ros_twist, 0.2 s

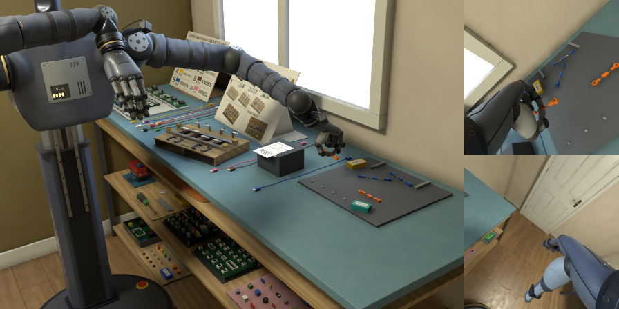R 435 73 1168, 0 0 -100, 100 0 0, 96, tips 15 -12 123, 21 106 124, 4 106 125, -13 107 122, -28 104 102. L 460 681 881, 0 1 -100, -12 -99 -1, 0, tips 18 -37 106, 19 -56 107, 6 -45 65, -10 -41 58, -21 -41 52. Base. Camera 1577 -337 1544, -79 47 -40, 53 85 -5

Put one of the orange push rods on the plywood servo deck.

right_twist: {linear: {x: 0.000, y: 0.000, z: 0.000}, angular: {x: 0.00, y: 0.00, z: 0.00}}
right_gripper: {position: 0.096}
right_thumb: {thumb_x: 0.000, thumb_y: 0.000, thumb_z: 0.000}
right_index: {index_x: 0.000, index_y: 0.000, index_z: 0.000}
right_middle: {middle_x: 0.000, middle_y: 0.000, middle_z: 0.000}
right_ring: {ring_x: 0.000, ring_y: 0.000, ring_z: 0.000}
right_little: {little_x: 0.000, little_y: 0.000, little_z: 0.000}
left_twist: {linear: {x: -0.049, y: -0.042, z: 0.072}, angular: {x: 0.02, y: 0.04, z: -1.14}}
left_gripper: {position: 0.000}
left_thumb: {thumb_x: 0.000, thumb_y: 0.000, thumb_z: 0.000}
left_index: {index_x: 0.000, index_y: 0.000, index_z: 0.000}
left_middle: {middle_x: 0.000, middle_y: 0.000, middle_z: 0.000}
left_ring: {ring_x: 0.000, ring_y: 0.000, ring_z: 0.000}
left_little: {little_x: 0.000, little_y: 0.000, little_z: 0.000}
cmd_vel: {linear: {x: 0.000, y: 0.000}, angular: {z: 0.00}}
